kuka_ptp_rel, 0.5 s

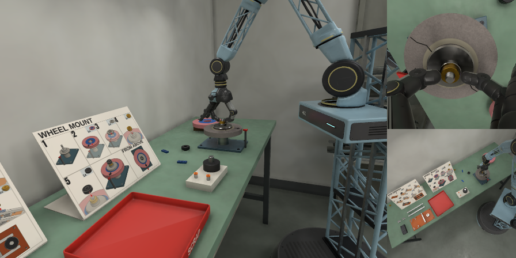R joints 34 24 4 125 -3 32 14, 505 -260 133, -1 1 -100, 75 -66 -1, 33, tips 0 -30 158, 30 119 162, 0 26 160, -30 122 159. Torso joints 556. Camera 636 943 439, 2 -96 -27, -100 0 -6

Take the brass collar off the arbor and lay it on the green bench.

PTP_REL {A1 0.04, A2 0.29, A3 -0.04, A4 -0.06, A5 -0.02, A6 -0.23, A7 -0.07}
GRIP(33.0)
SET_index({index_x 0.0, index_y 0.9, index_z 0.0})
SET_ring({ring_x 0.0, ring_y 1.7, ring_z -2.3})
